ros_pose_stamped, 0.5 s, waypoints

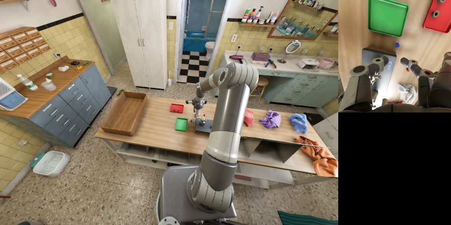R 636 -121 144, -1 0 -100, 100 -7 -1, 31, tips 0 -28 176, 30 124 158, 0 26 178, -30 121 160. Base. Camera 16 151 924, 63 -4 -77, -7 -100 0
pose: {position: {x: 0.6361, y: -0.1214, z: 0.1443}, orientation: {x: -0.732, y: -0.681, z: 0.002, w: 0.005}}
gripper: {position: 0.0314}
thumb: {thumb_x: 0.0000, thumb_y: -0.0284, thumb_z: 0.1758}
index: {index_x: 0.0303, index_y: 0.1239, index_z: 0.1575}
middle: {middle_x: 0.0000, middle_y: 0.0262, middle_z: 0.1777}
ring: {ring_x: -0.0303, ring_y: 0.1214, ring_z: 0.1600}
base: {forward: 0.0000, left: 0.0000, turn_left: 0.000}

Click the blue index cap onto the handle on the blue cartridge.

pose: {position: {x: 0.6496, y: -0.1118, z: 0.0459}, orientation: {x: -0.814, y: -0.581, z: -0.001, w: -0.001}}
gripper: {position: 0.0316}
thumb: {thumb_x: 0.0000, thumb_y: -0.0286, thumb_z: 0.1760}
index: {index_x: 0.0303, index_y: 0.1241, index_z: 0.1574}
middle: {middle_x: 0.0000, middle_y: 0.0255, middle_z: 0.1777}
ring: {ring_x: -0.0303, ring_y: 0.1250, ring_z: 0.1565}
